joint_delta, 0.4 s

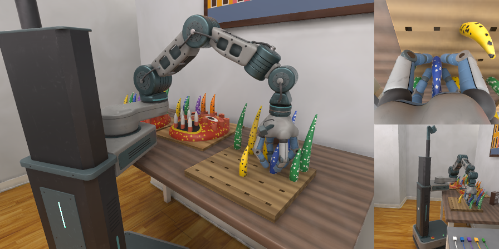R joints 26 76 47 79 0 55 -121, 117 -532 856, 0 0 -100, 94 34 0, 34, tips 0 -27 157, 26 0 158, 0 27 157, -26 0 158. Torso joints 588. Base. Camera -567 -506 1203, 88 34 -32, 35 -94 -3

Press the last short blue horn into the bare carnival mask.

R500500500500500500500489t500506500i492500500m500493500r508500500 B500500500
